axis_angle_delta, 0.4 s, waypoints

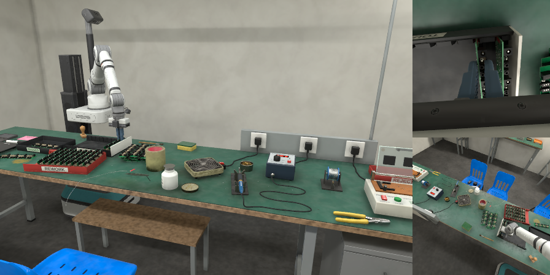R 514 -404 54, 1 -1 -100, 100 1 1, 8. Base. Camera 1507 -1795 569, -30 91 -30, 95 32 0

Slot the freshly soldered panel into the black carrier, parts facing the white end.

position: -0.1 0.0 0.2; rotation: -0.95 0.00 -0.31 0.1; gripper: 2.3
base: 0.0 0.0 0.0
